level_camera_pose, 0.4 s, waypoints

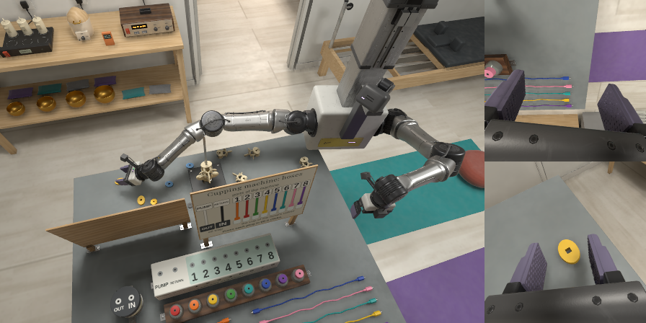R -474 1196 679, -88 47 8, 9 0 100, 54. L 503 975 432, 0 100 0, 100 0 6, 94. Base. Camera 1258, 5 84 54, 100 -5 0
R381799420412547508509500600054 L626744358500600500600500506094 B500500500

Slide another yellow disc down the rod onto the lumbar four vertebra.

R375809420411546508508500600054
